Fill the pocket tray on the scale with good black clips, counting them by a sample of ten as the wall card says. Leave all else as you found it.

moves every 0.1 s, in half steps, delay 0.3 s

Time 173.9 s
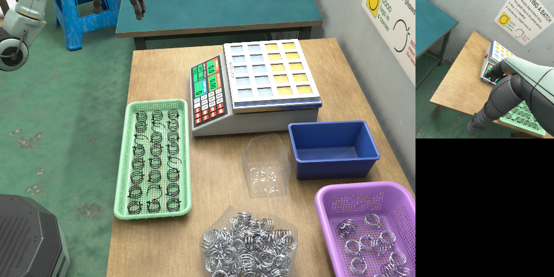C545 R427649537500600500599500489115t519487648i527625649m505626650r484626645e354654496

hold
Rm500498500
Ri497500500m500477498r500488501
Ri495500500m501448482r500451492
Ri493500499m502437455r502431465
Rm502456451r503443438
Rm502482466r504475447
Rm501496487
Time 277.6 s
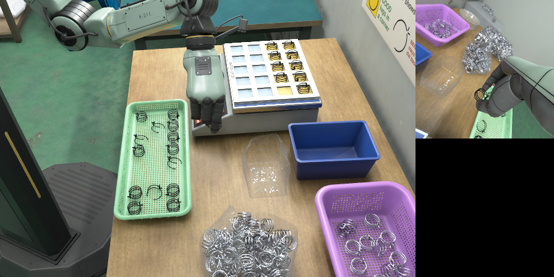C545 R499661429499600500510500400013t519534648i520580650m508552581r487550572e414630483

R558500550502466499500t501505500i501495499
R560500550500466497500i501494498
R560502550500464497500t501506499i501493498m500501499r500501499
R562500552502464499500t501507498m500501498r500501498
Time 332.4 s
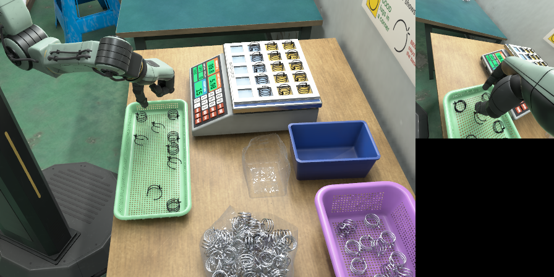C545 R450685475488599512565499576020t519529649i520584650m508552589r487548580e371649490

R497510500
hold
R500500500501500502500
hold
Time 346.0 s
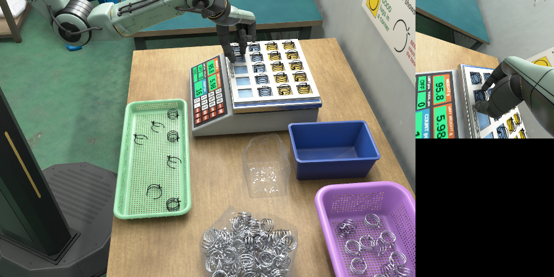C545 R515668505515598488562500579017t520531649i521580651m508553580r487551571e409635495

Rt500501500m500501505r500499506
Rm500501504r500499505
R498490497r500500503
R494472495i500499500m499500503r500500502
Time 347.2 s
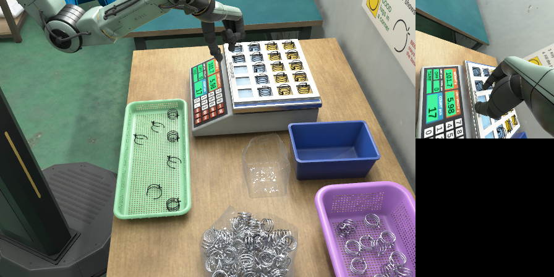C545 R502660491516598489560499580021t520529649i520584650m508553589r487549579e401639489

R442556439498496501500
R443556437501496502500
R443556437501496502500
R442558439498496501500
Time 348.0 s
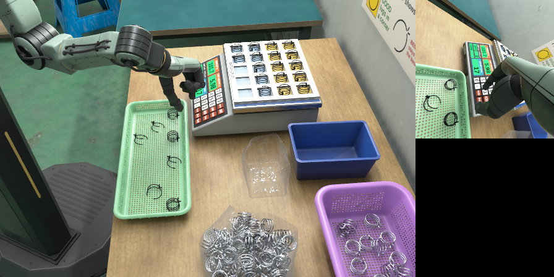C545 R477679464517598490555499584020t520529649i520584650m508552590r487549579e384645484

R491530491
R499512498
R500502500
hold
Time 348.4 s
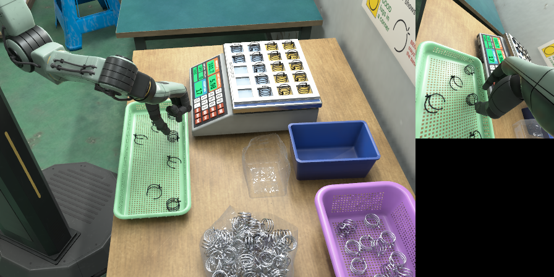C545 R469690456517598490553499585020t520529649i520584650m508552590r487549579e379646483

hold
R500514500
R498528501
R497528500
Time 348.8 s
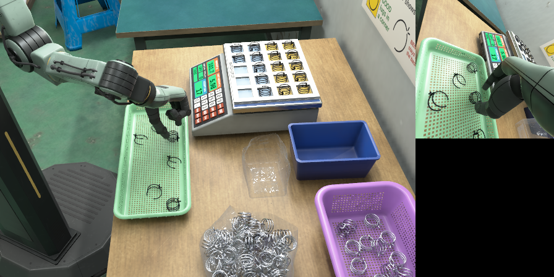C545 R468692455516598490553500585020t520529649i520584650m508552590r487549579e379646483

R499520498t500501500i500499500
R500510500t500505500i500496500
R500504500
Rt499504500i500495500
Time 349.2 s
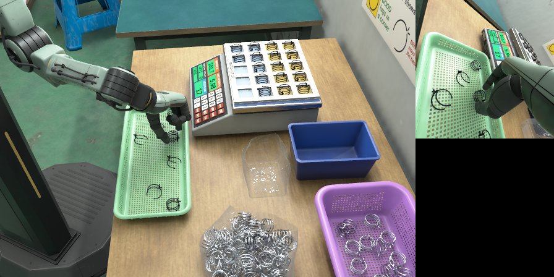C545 R468697455516598490553500585020t520529649i520584650m508552590r487549579e379646484

R500500500t500504500i501495500
Rt500501500i500498500
Rt501505499i501495499m500500498r500500498
R500496500t501506498m500500496r500500496
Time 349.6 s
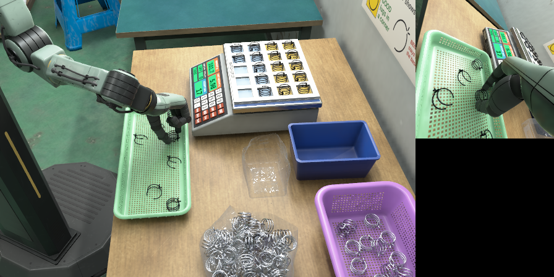C545 R468698455516598490553500585014t519533649i520581650m508552590r487549579e379646484

R500480500t501508498i501493498
R502458503m500500496r500500497
R516436513500498500500m500500496r500500497
R533424526m500500496r500500497
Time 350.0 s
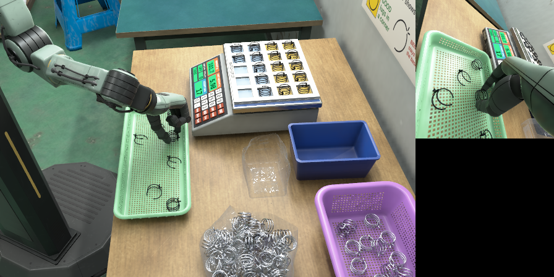C545 R468697455516598490553500585013t520534648i521580650m508552587r487549576e378646484

R549426538501496502500m500500496r500500497
R564432548501494502500m500500496r500501497
R572434552500494500500
R570436553502496499500m500501498r500501498
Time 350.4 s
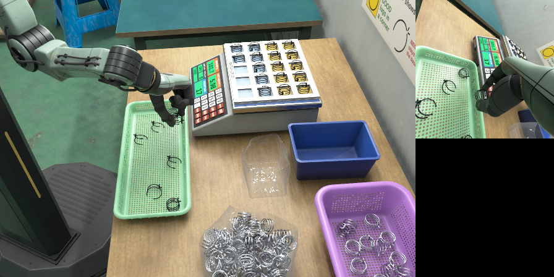C545 R475681460516598490552500586013t520534648i521579650m508552581r487549572e384644482

R567436553502496499500
R570438553500494500500
R578456558500494500500
R583476561502496499500
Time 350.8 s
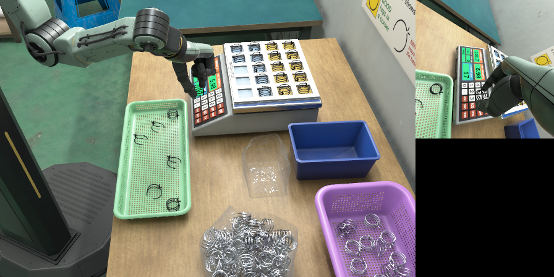C545 R489668471516598490549500587013t520534648i521579650m508553578r487550570e394641482

R579496559502496499500
R571508555
R555516542500498497500
R534520527
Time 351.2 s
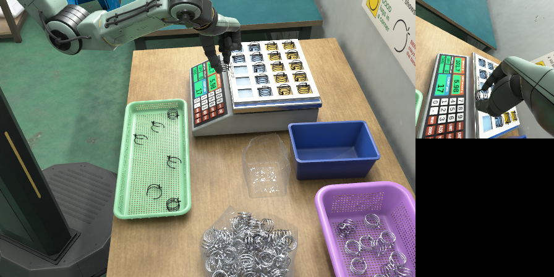C545 R508660485516598491545501589013t520534648i521579650m508553578r487550569e412631484

R515514511
R504506502
hold
hold
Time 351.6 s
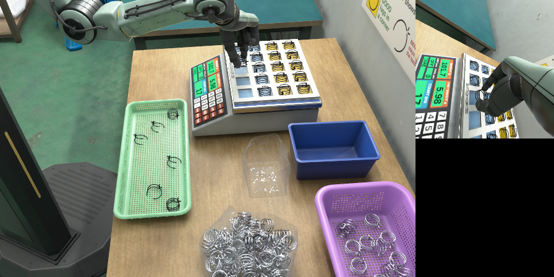C545 R516663492516598491544501590013t520534648i521579650m508553578r487550569e417628487

hold
hold
R496500498
R490500497
R493510497
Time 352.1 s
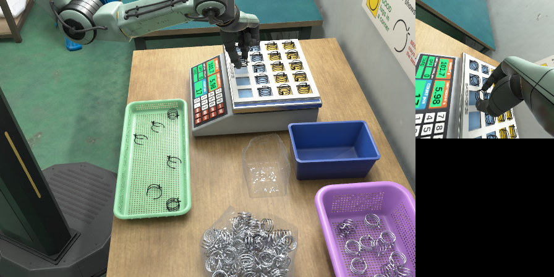C545 R517664492517598491544500590013t520534648i521579650m508553578r487550569e417628487

R497520500500502500500t501505499i500495499r500501500
R498520501t500502500i500498500r500501500
R500514500t500499500i500501500r500499500
Rr500499500
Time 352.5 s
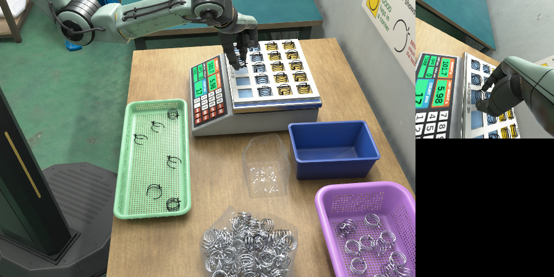C545 R515666492517598491545500589013t520534648i521579650m508553578r487550569e416629487

R500502500t500499500i500501500
R498498501t500499500i500501500
R498496501t500497500i500503500
Rt500498500i500502500
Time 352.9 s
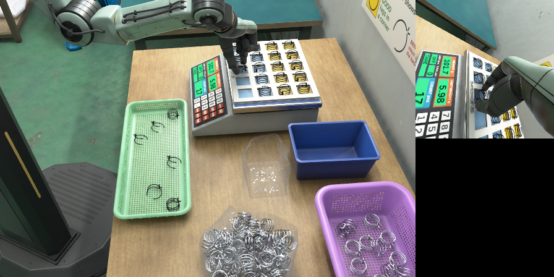C545 R515668492517598491545500589016t520532649i521581650m508553578r487550569e415629487

Rt500498500m500499504r500499504
Rm500500507r500499507
Rt500499500i499500500m500499508r500499507
R500496500t500499500m500500506r500500506
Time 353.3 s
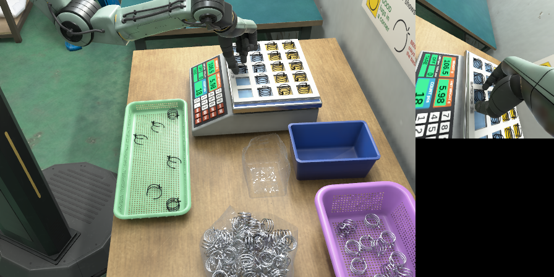C545 R515667492517598491545500589019t520530649i520583650m508553578r487550569e415630487

R496482498m500499504
R488468496m500500503r500500502
R466466490500504500500
R441472483500506500500
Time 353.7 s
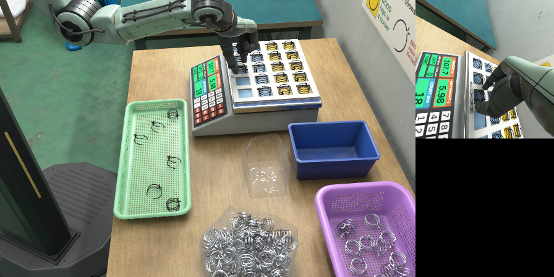C545 R515667492517598491545500589019t519529649i520584650m508552587r487549578e415629487

R422486480500510500500
R412504477501512502500
R415530477501512502500
R422550477501514502500
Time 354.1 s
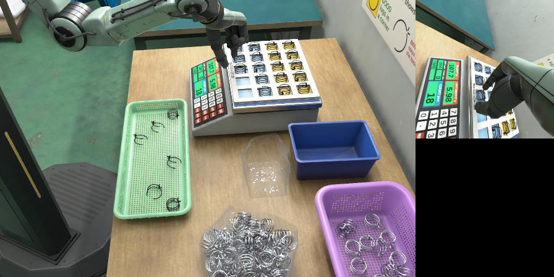C545 R506660489518598490548500588019t519529649i520584650m508552589r487549579e410633487

R427562481500514503500
R430566481498512501500
R430566481498512501500
R432564480501512502500
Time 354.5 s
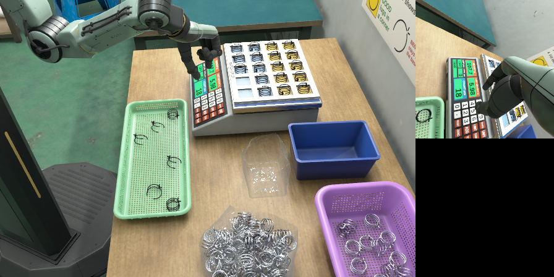C545 R488667484516598490557499582020t519529649i520584650m508552589r487549579e393642488

R441562483500510500500
R452560488498510501500
R470550492
R485536496
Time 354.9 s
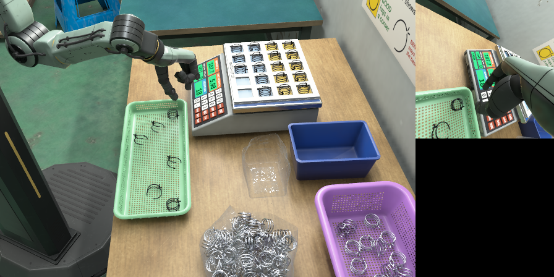C545 R473682479515598488564499577020t519529649i520584650m508552589r487549579e375648492

R496520498500500500500
hold
hold
R498498501
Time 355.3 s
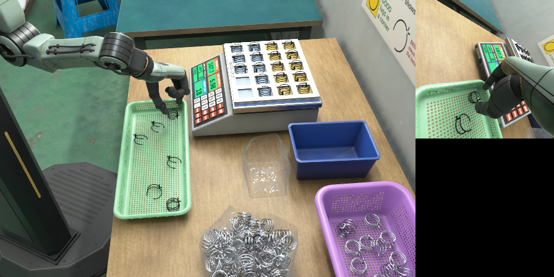C545 R467691478514598487567500574020t519529649i520584650m508552589r487549579e367650496

R498502501
R498516501
R497528500
R497526500
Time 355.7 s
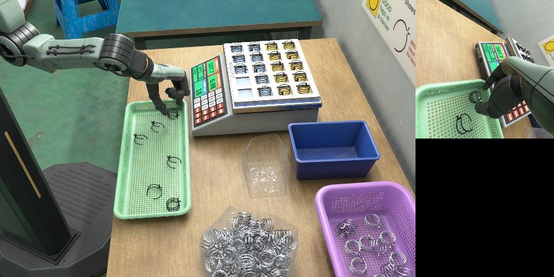C545 R467692478514598487567500574020t519529649i520584650m508552589r487549579e366650496

R498518501
R500510500
hold
hold
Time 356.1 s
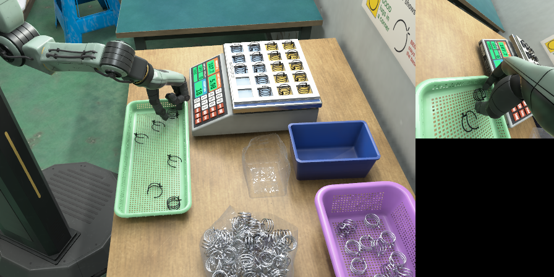C545 R466697478514598487567500574019t519529649i520583650m508552589r487549579e365650496

hold
R498500504t500503500i500496500
R496502505497498500500t500505500i501494500
Ri501494500
R498500501500500500500t500504500i501494500
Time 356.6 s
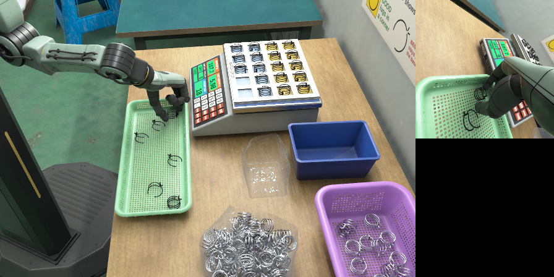C545 R466698478514598487567500574019t519529649i520583650m508552589r487549579e365650496

Rt500502499i500497499
Rt501506498i501494498m500500497r500500497
R500498500i501494498m500500496
R501482502t501507499i501494499r500500496
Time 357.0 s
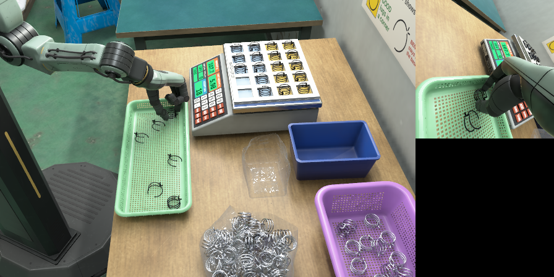C545 R466698478514598487566500575014t519532649i521579651m508552589r487549579e364650497

R504462499m500500496r500500497
R514440500500498500500m500500496r500500497
R527428500m500500496r500500497
R549428500500496500500i501493498m500500496r500501497
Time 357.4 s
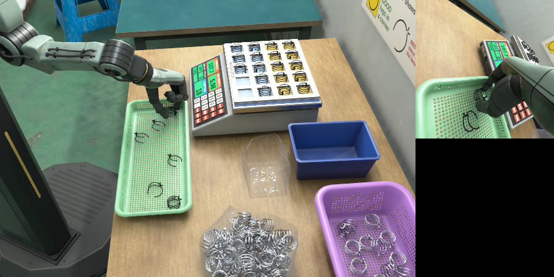C545 R466695478514598487566500575013t520533648i521578650m508552585r487549575e364650497

R567430501500496500500
R574432501501496502500m500501497r500501498
R576434500501494502500
R576434500t501506499r499501498
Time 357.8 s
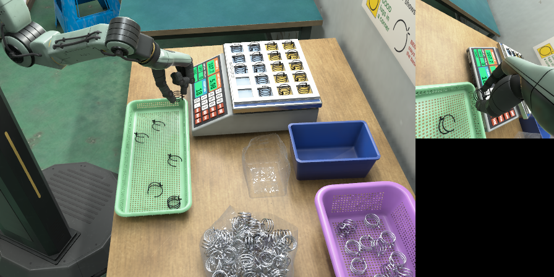C545 R474680478515598487565500576013t520533649i521578650m508552580r487549571e373649493

R577436502500496500500
R583452502500496497500
R589472501500496497500
R589494501500496500500
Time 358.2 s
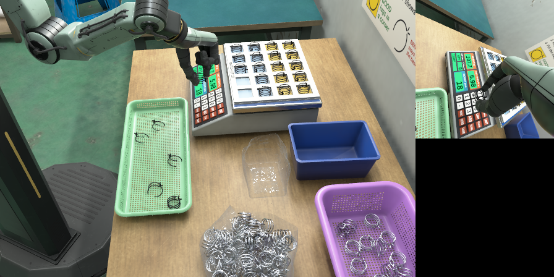C545 R493664479514598487562501579013t520533649i521577650m508553578r486551569e397640486

R580508499500496500500
R559518500
R537518501
R516512501
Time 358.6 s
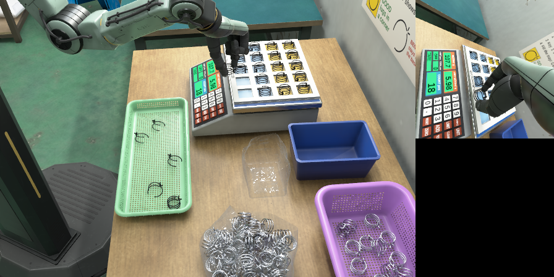C545 R510661479514598488559501580013t520533649i521577650m508553578r486551569e409633484

hold
hold
hold
R502512496499512498500
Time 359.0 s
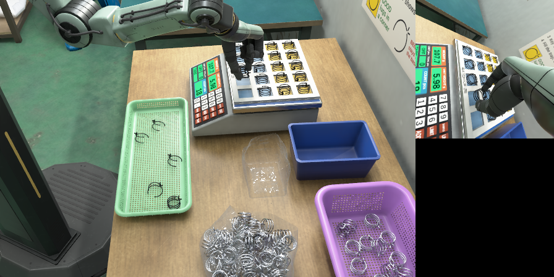C545 R518664479514598488559501581013t520533649i521577650m508553578r486551569e416628483

R504520495499520498500t501505499i500496499
R500520497500514500500t500502500i500499500
R500514500t500499500i500501500
R500508500
